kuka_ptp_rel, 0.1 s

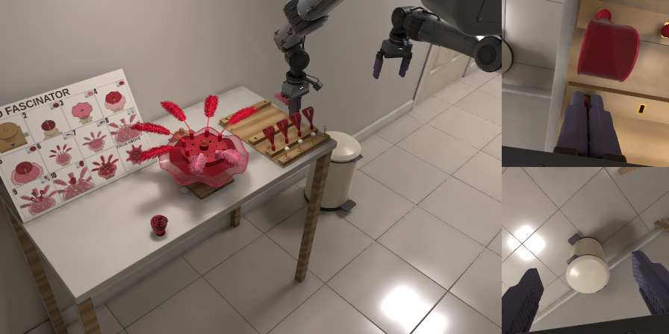R joints 16 -4 -14 74 4 -90 11, 510 -126 962, 0 0 -100, 0 100 0, 94. L joints 43 17 -66 34 -58 -24 120, 480 231 843, -8 -5 -100, -50 87 0, 6. Torso joints 679. Base. Camera -804 737 1703, 75 -21 -63, -23 -97 5

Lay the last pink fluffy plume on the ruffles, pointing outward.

L: PTP_REL {A1 -0.53, A2 3.57, A3 0.55, A4 7.12, A5 -2.18, A6 -1.39, A7 2.07}
L: GRIP(7.0)
